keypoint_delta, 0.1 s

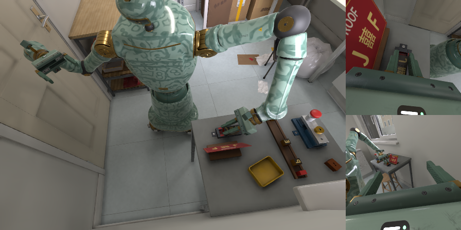R -496 433 487, 81 7 -59, -59 -6 -81, 110. L 177 689 313, -76 64 -8, -12 -1 99, 23. Base. Camera 732, -8 86 50, 100 9 0

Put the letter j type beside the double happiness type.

R500500500 L502501500502501490499501509 B500500500
